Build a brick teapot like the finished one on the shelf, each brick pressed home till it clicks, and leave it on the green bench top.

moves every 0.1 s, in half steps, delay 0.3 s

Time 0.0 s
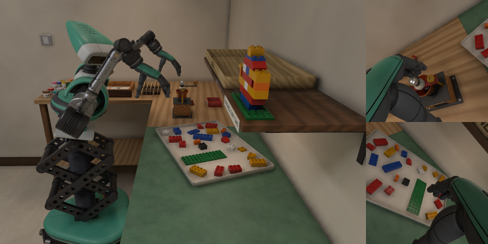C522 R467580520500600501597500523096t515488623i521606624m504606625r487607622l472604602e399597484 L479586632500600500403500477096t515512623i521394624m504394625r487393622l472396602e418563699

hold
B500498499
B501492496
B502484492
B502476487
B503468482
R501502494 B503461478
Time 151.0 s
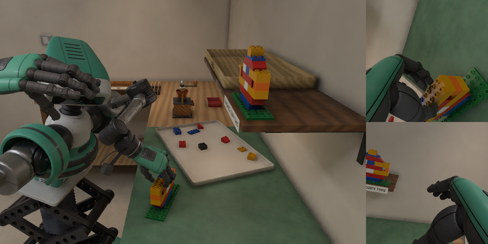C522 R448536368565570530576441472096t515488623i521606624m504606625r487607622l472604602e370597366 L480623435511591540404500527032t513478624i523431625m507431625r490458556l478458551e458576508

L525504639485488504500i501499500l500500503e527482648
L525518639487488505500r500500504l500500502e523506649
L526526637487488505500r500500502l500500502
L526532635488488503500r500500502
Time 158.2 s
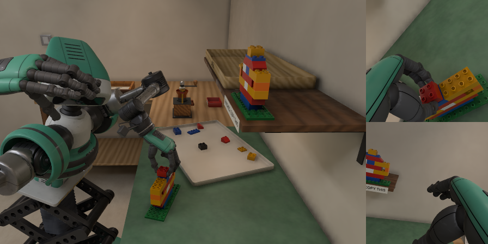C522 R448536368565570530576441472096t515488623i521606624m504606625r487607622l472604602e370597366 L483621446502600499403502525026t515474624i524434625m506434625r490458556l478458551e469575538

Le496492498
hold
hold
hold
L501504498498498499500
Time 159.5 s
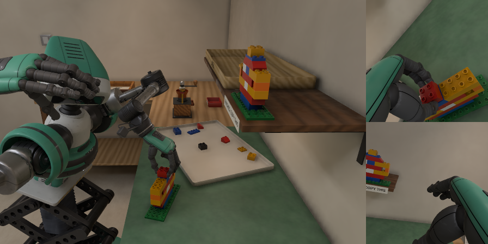C522 R448536368565570530576441472096t515488623i521606624m504606625r487607622l472604602e370597366 L483622446503600499403503525026t515474624i524434625m506434625r490458556l478458551e469574538

L498516499
L498522499
L498524499
hold
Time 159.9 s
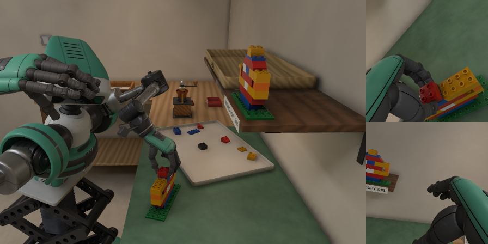C522 R448536368565570530576441472096t515488623i521606624m504606625r487607622l472604602e370597366 L483622446503600498403503524025t515474624i524434625m506434625r490458556l478458551e469575538

hold
hold
L500512500t502484496i499508498m500507498r500499500
L500504500t500499500i500500501m500501500r500500499
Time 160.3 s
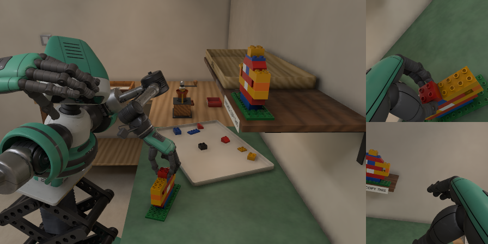C522 R447536368565570530576441472096t515488623i521606624m504606625r487607622l472604602e370597366 L483623446504600498403504524025t514474624i524434625m506434625r490458556l478458551e469575538

L500502500t500501500i500499500m500499500r500501500
L500496500t500501500i500499500m500499500r500501500
L497472501t500501500i500498500m500498500
L501446507500498500500t500502500i500497500m500497500r500499500
L523444537500492500500t500505500i500494500m500494500r500500503l500501503e492478532
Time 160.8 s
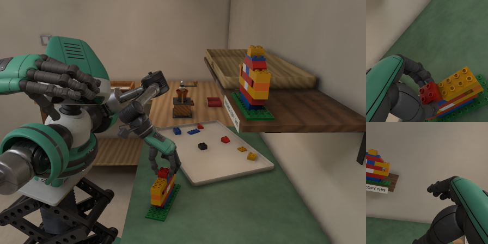C522 R448536368565570530576441472096t515488623i521606624m504606625r487607622l472604602e370597366 L483623446503600499403503524029t514477624i524433626m506432625r490459556l478458551e469575538

L548464574500482500500t501504500m500496500r500501504e498488563
L565494604499476502500t501502500r500501507l501502506e503504585
L572518616501474503500e505518590
L575530620502472501500r500500503l500500503e501522590
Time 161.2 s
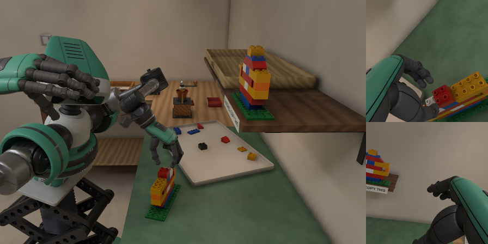C522 R448536367565570530576441472096t515488623i521606624m504606625r487607622l472604602e370597366 L486614451503600499402503521037t514480624i524428626m506427625r490459557l478459552e468572540

L573532619502472501500r500500502l500500502e495524588
L573534619502472501500r500500502l500500502e492530586
L573532619502472501500r500500502e486526579
L576532618502472501500r500500502
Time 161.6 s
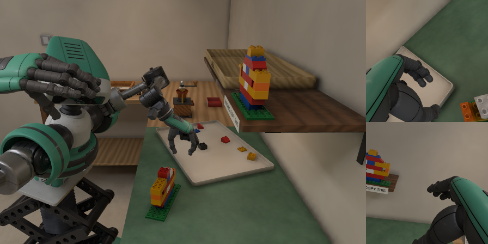C522 R448536368565570530576441472096t515488623i521606624m504606625r487607622l472604602e370597366 L500618474502600499400502502040t515481624i524426626m506426625r490460563l478460557e469575558

L574530617500472500500
L573532619500472500500l501501501
L573532619500472500500e479524550
L572536616502472501500
